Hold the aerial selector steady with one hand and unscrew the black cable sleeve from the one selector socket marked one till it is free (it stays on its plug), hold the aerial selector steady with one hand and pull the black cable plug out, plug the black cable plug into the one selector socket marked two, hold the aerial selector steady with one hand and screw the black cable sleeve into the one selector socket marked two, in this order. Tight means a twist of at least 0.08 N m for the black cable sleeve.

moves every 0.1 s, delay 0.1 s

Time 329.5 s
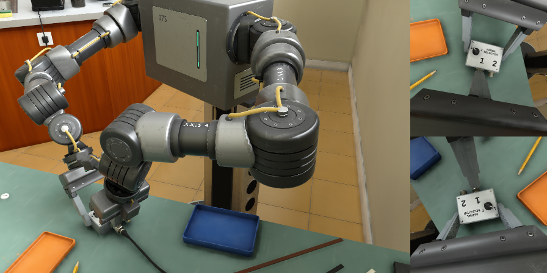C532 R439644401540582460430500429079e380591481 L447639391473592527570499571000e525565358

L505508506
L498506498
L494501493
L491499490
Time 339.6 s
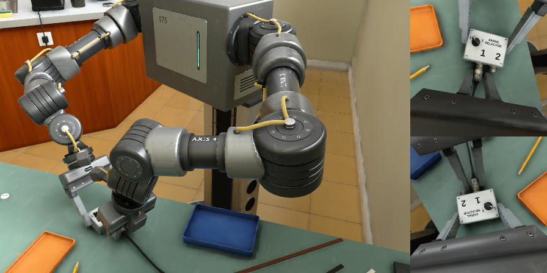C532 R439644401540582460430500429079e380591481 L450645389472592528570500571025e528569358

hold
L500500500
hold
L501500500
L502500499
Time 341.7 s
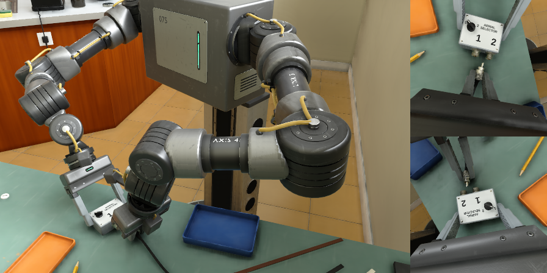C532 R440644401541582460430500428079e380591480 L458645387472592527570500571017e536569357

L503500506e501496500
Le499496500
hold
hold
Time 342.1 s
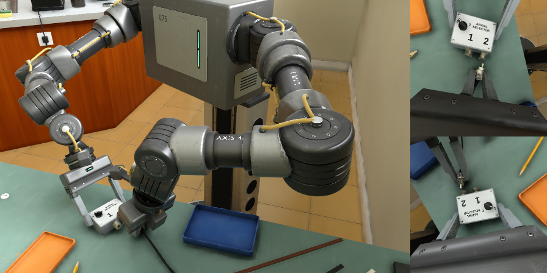C532 R440644401541582460430500428079e380591481 L460645390472592528570500571017e537568357

hold
L498500500
L496500500
L495500501
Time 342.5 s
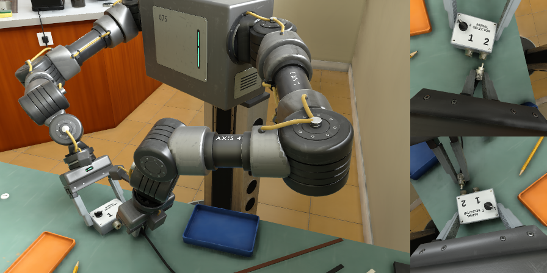C532 R440644401541582460430500428079e380591481 L459645390472592528570500571017e537568357

L496500503
L496500504
L496500505
L496500506
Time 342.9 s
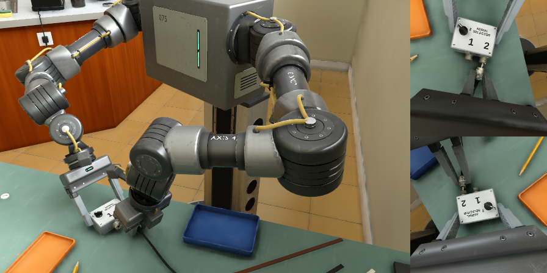C532 R440644401541582460430500428079e380591481 L458645392472592528570500571017e535569357

L497500506
L497500505
L496500505
L496500504
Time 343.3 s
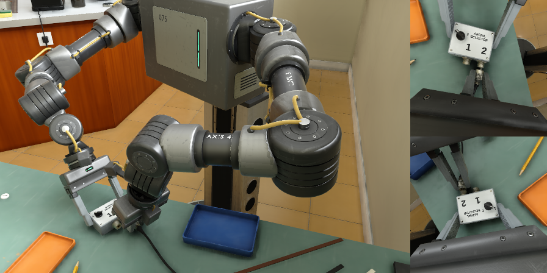C532 R440644401541582460430500428079e380591481 L457645394472592527570500571017e533569357

R499503500 L497500504
R500503499 L496500505500500500500
L496500505
R501503498 L496500505
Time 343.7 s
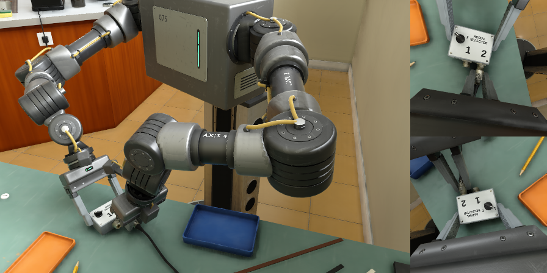C532 R440644401541582461431500428079e380591481 L455645395472592527570500572017e531569358

hold
L497500504
L497500504
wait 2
R500503499 L499500502
R499503500 L500500501501501500510
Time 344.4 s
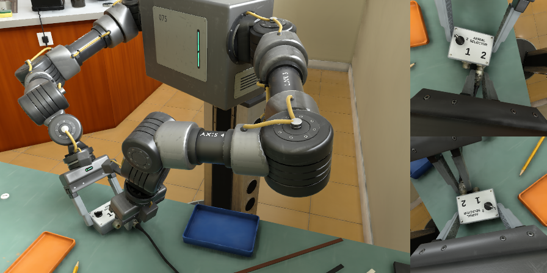C532 R440644401541582461431500428079e380591481 L455645395473593526569500572017e530569358

L500500501501500500507
hold
hold
L501500499
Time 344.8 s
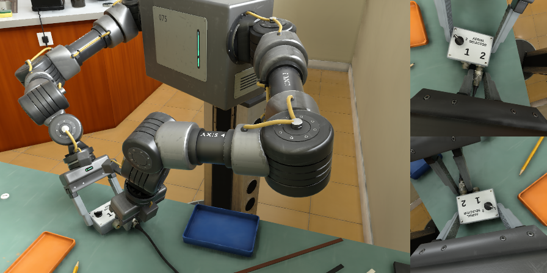C532 R439644401541582460430500428079e380591481 L455645396472592527569500572024e531569358

L504500495
L508501491
L512501488
L513502487500501500495
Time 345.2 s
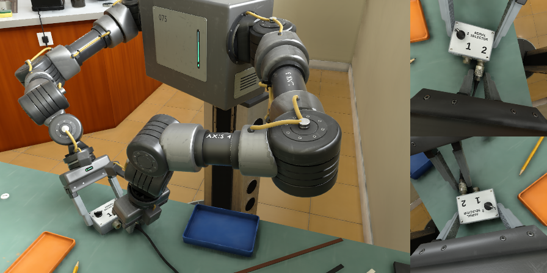C532 R439644401541582460430500428079e380591481 L457645394472592527569500572024e533569357

L509501490
L505501494500500500500
hold
hold
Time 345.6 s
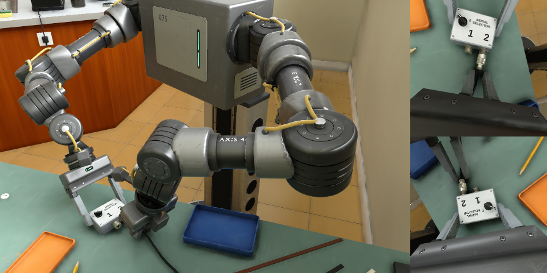C532 R439644401541582460430500428079e380591481 L461645390472592527570500571019e538569357

L500500500500500500481
hold
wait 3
L499499501
R500503499 L497498503
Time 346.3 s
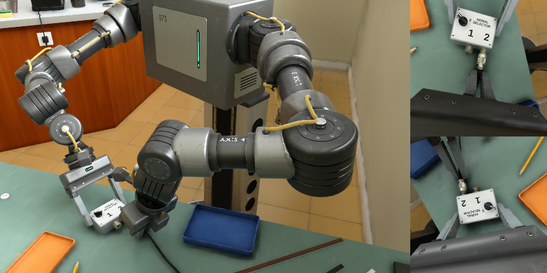C532 R439644401541582460430500428079e380591481 L461645389472592527570500572010e539569357

R501503498 L495498504
R502503497 L493499506
R503503496 L492499507
R504503495 L492499508
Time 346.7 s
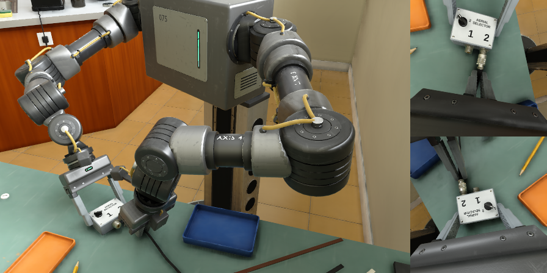C532 R439644401541582461431500428079e380590481 L461645390473593526570500572010e537569357

R505503495 L493499506
L493499506
R503503496 L495499504
R502503498 L497499502
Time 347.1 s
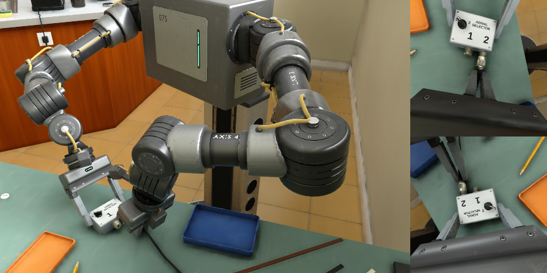C532 R439644401540583462431500427080e380590480 L460645391474593526570500572009e536569357

R501503499 L499499500
R500503500 L501500499
L502500499
hold
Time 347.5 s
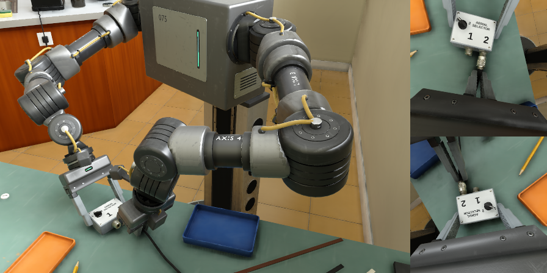C532 R439644401541582461431500428079e380590480 L460645390472592527570500571010e537569357

L501500499
hold
L501500499500500500515
hold
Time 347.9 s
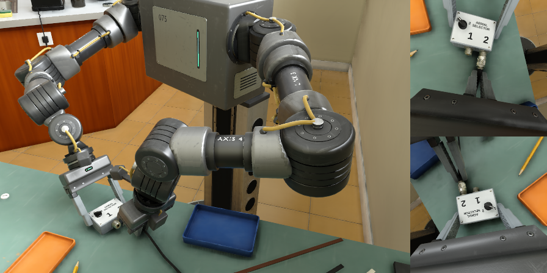C532 R439644401540582461430500428079e380590480 L460645390472592527570500572010e538569357

hold
hold
L499500500500500499500
L497500503504500496500
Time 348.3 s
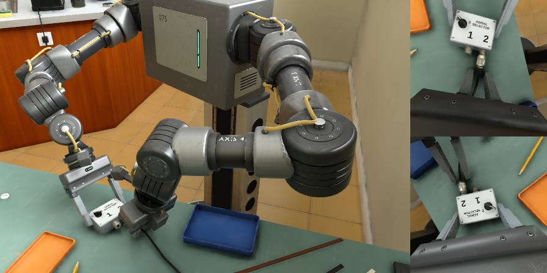C532 R439644401540583461430500428079e380590480 L461645390472592527570500572025e538569357

L495500506508500492500
L492500509510500489500
L490499511511500488500
L492499508509500491500
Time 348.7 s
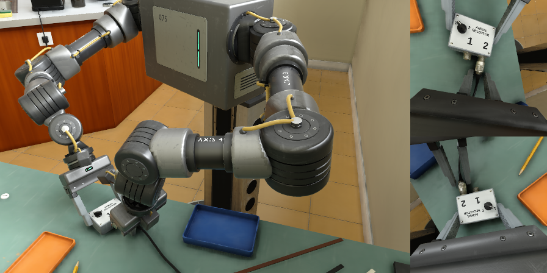C532 R439644401540583461430500428079e380590480 L459645393481591537569486571025e530569358

L495500505507500494500
hold
L500500500501500499500
hold
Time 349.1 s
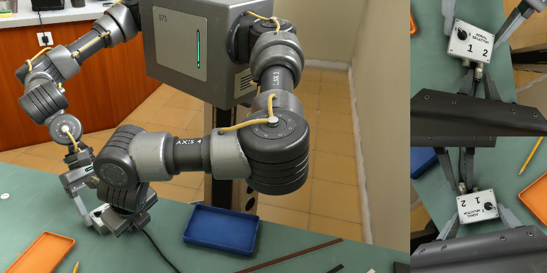C532 R439644401540583461430500428079e380590480 L456645395490588546567471569025e523569358

L500500500500500500483
hold
hold
R499503500
L499500501498500501500
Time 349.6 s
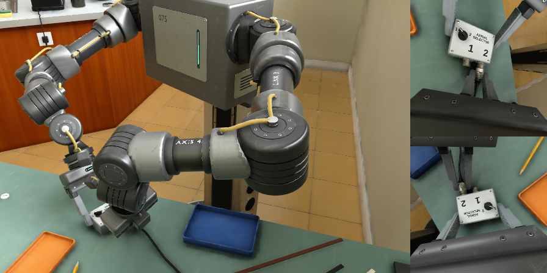C532 R439644401541582461430500428079e380590481 L456645395490588546567472569017e522569358

L499500501495500505500
L498500501492501509500
L498501501489501511500
L498501501488500512500
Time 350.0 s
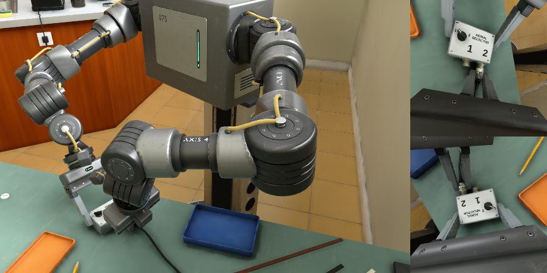C532 R439644401541582461431500428079e380590481 L456645395486590541568479570017e526569358

L498500501488500513500
L498500501488500513500e518501499
L498500501488501512500
L498500501490501511500
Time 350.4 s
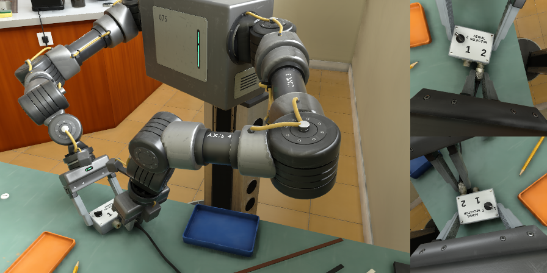C532 R439644401541583461431500428079e380590480 L456645395469592524569505572017e534570358

L499499501491501510500
L499499502494501507510
L499500502497501503507
hold
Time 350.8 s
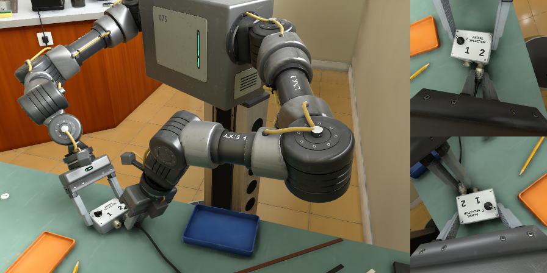C532 R439644401541583461431500428079e380590481 L455645394455589509567527569017e539572358

hold
L500497500502500498500
L501492501506500495500
L500488501509500492500
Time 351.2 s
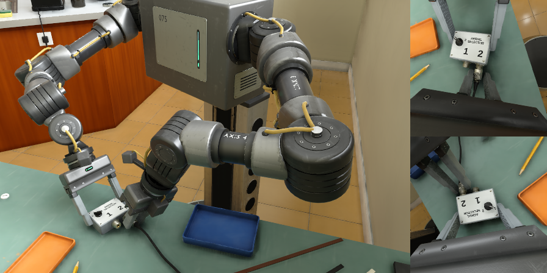C532 R439644401540583461430500428079e380590481 L455644395455589509567527569024e538572358

L498487501510500490500
L494489500510500490476
L492493499509500491500
L492498498506500493500
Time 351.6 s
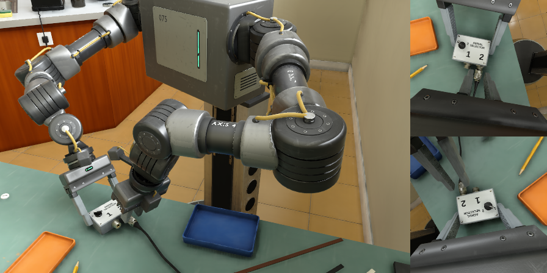C532 R439644401540583461430500428079e380591481 L455639396465592520569511571024e533567357

L493501497
L494505497
L496508497500500500500
L500508499
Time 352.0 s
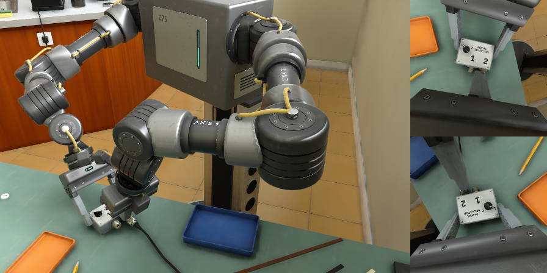C532 R439644401540583461430500428079e380591481 L452639395472592527570500572000e528566357

L504503504
L508502508
L512502511
L512504511
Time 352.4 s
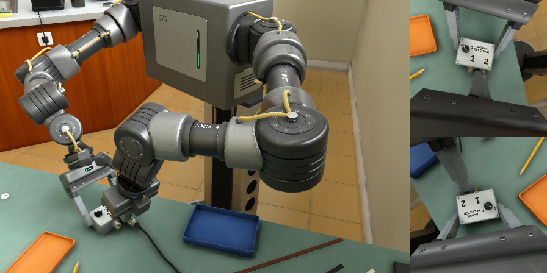C532 R439644401540583461431500428079e380590480 L452640395472592527570501572000e528567357

L511505511
L508503507
L503498502
L495494494
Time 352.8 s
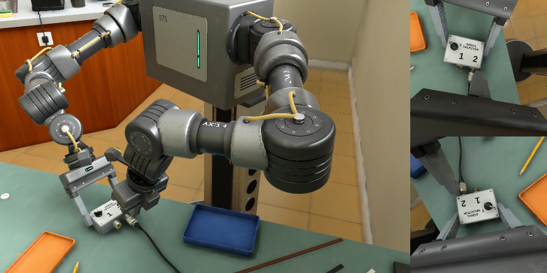C532 R439644401541583461431500428079e380590480 L456640399472592527570501572000e531568357

L485496486
L484502485
L490507490
L499507498
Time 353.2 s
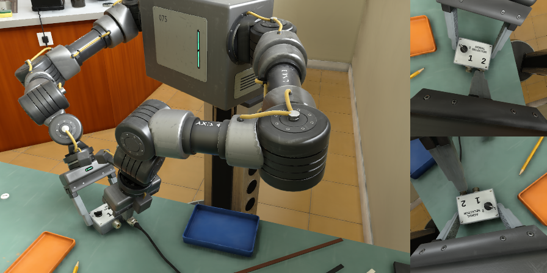C532 R439644401540582461430500428079e380591480 L452639395472592527570500572000e528567357

L505503504
L509501508e506497499
L512502511
L513503512
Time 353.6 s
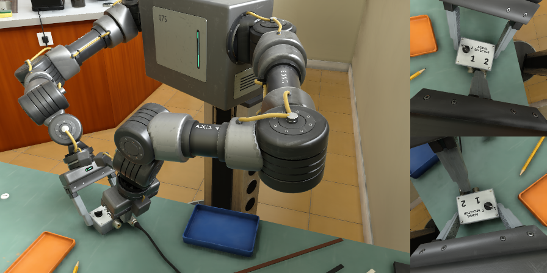C532 R439644401541583461431500428079e380590480 L452640395471592527570501572000e529567357

L512505510
L507503506
L504498502
L496495494
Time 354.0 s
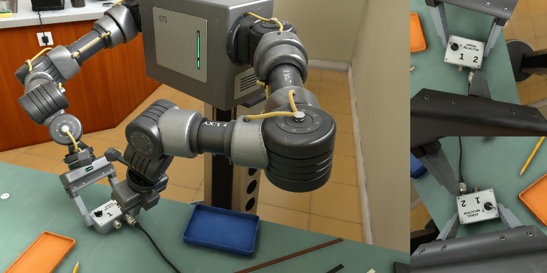C532 R439644401541583461431500428079e380591480 L456640399472592527570501572000e531567357

L486496486
L484501485
L490507490
L498507498
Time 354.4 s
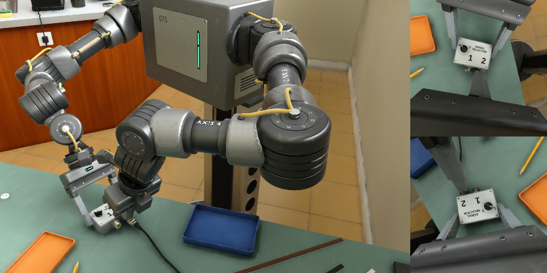C532 R439644401541582461430500428079e380591480 L452639395472592527570500572000e528566357

L504503504
L508502509
L511502512
L511503511
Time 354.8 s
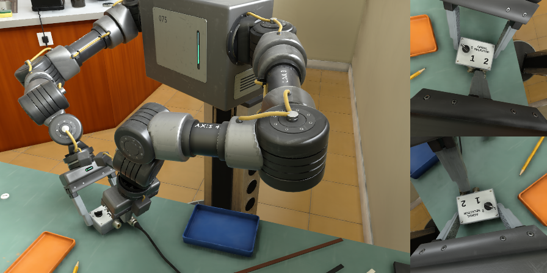C532 R440644401541582461431500428079e380591480 L452640395472592527570501572000e529567357

L511505511
L508503507
L504498503
L495495495
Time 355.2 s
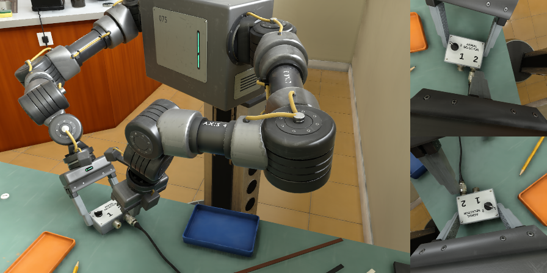C532 R440644401541582461431500428079e380591480 L456640399472592527570501572000e531567357

L485496486
L484501484
L490507490
L499507498
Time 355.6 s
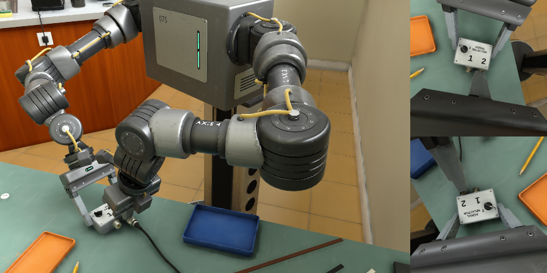C532 R439644401541582460430500428079e380591480 L452639395472592527570500572000e528566357

L505503504
L509501508
L511502511
L511504511
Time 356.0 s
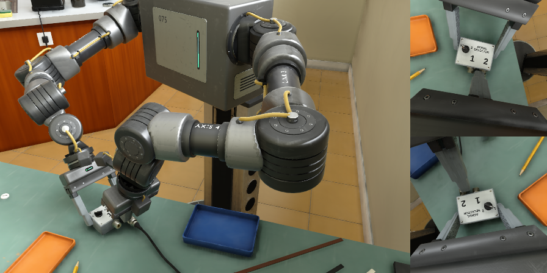C532 R440644401541582461431500428079e380591480 L452640396472592527570501572000e529567357

L511505511
L509503508
L507498505
L503495503
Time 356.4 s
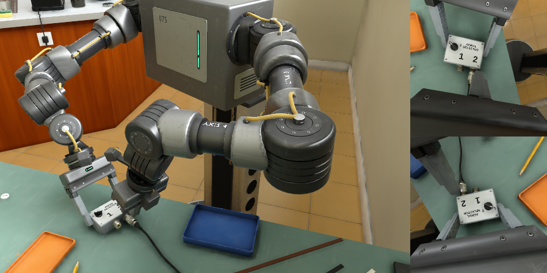C532 R440644401541582461431500428079e380591480 L456640399472592527570501572000e531568357

hold
hold
hold
hold
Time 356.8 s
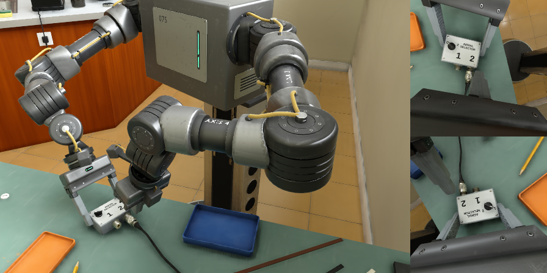C532 R439644401541582460430500428079e380591480 L457639400472592527570500572000e531567357

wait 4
L488500488e495494500
L479500479e488496501
L483504483e490500501
L493508493
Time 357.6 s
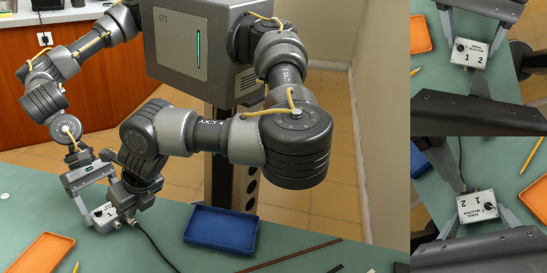C532 R439644401541582460430500428079e380591481 L454639397472592527570500572000e528566357

L502505501
L506501506
L510501510
L512503512
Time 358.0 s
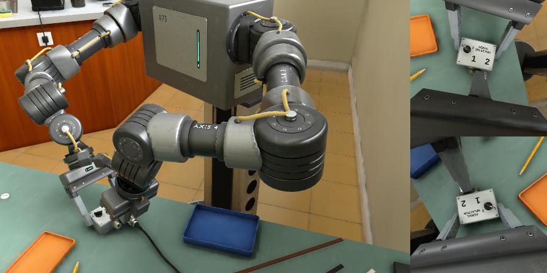C532 R439644401541582461431500428079e380590481 L451640395472592527570501572000e528566357

L511504511
L510505510
L506500505
L500496499
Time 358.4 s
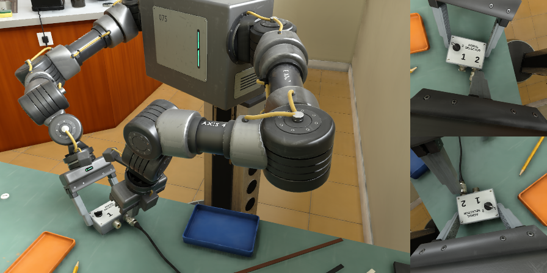C532 R439644401541582461431500428079e380591481 L455640399472592527570501572000e530567357

L490495490
L483499484
L487504487
L494508494
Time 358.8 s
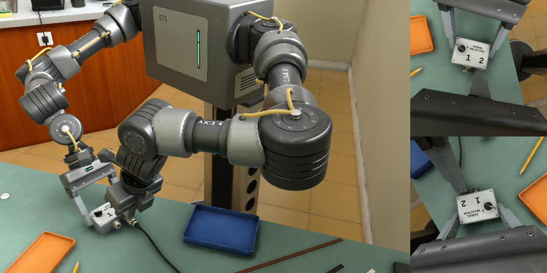C532 R439644401541582460430500428079e380591481 L452639396472592527570500572000e528566357

L502506502
L506501507
L510501510
L512502512
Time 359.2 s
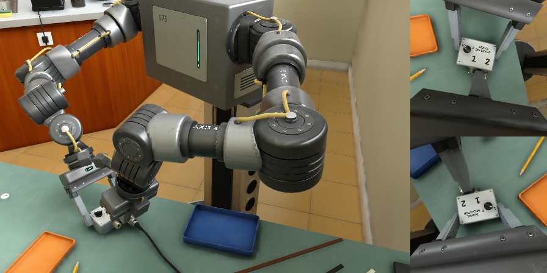C532 R439644401541582461431500428079e380590481 L451641394472592527570501572000e528567357

L512504511
L510505509
L505500505
L500496499
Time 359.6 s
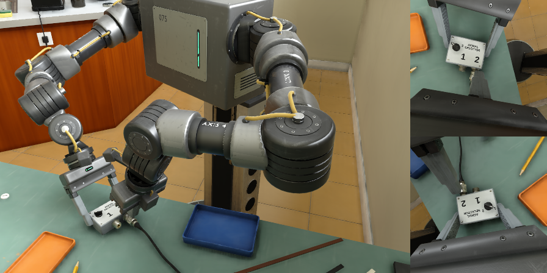C532 R439644401541582461431500428079e380590480 L455640399472592527570501572000e531567357

L490495490
L483498484
L487504487
L494508494
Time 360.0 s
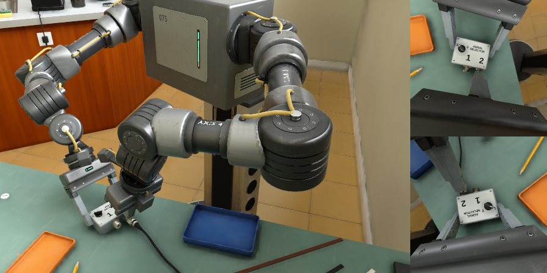C532 R439644401541582460430500428079e380591481 L452639396472592527570500572000e528566357

L502506501
L506501506
L510501510
L512503512
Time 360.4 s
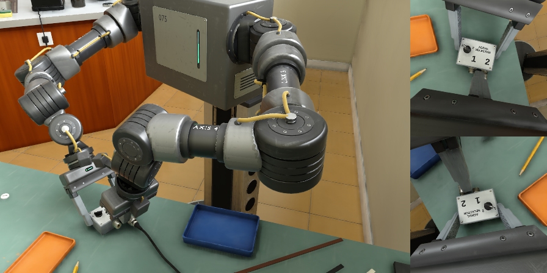C532 R439644401541582461431500428079e380590481 L451640395472592527570501572000e528567358

L512504511e505501500
L510505509e503501500
L505501504e501499500
L500496498e498496500
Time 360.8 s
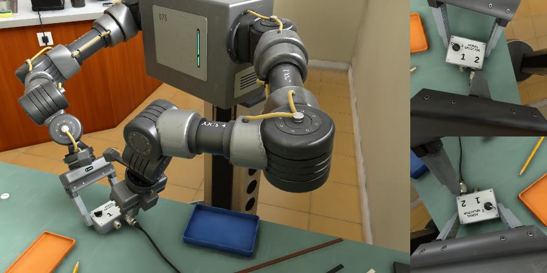C532 R439644401541582461431500428079e380590481 L455640399472592527570501572000e530567357

L490495490e494495500
L485498486e491496500
L489503490
L496506497
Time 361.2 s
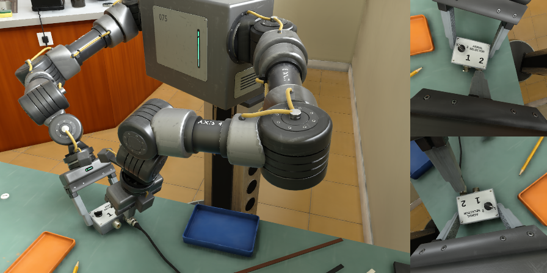C532 R439644401541582460430500428079e380591481 L453639396472592527570500572000e528566357

L503505503
L508502507
L511503510
L512503511
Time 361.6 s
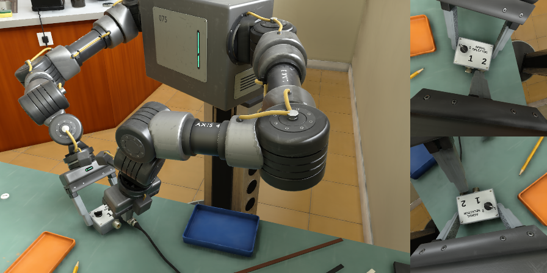C532 R439644401541582460430500428079e380591481 L452640396472592527570500572000e529566357

L508501507
L502497501
L492496492
L485498486
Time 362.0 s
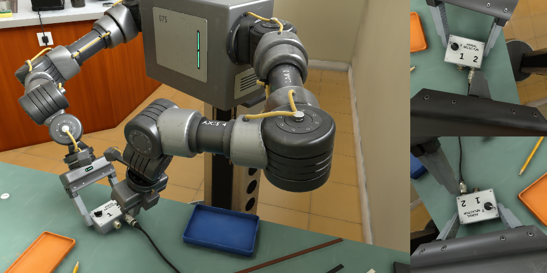C532 R439644401541582460430500428079e380591481 L455640399472592527570500572000e530566357

L489503490
L497506496
L504505503
L508503507
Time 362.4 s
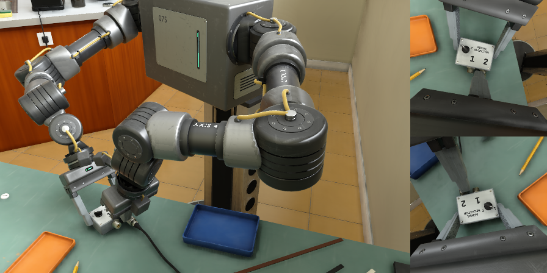C532 R439644401541582460430500428079e380591480 L451640395472592527570500572000e528567357

L511503510
L511504511
L509504509
hold
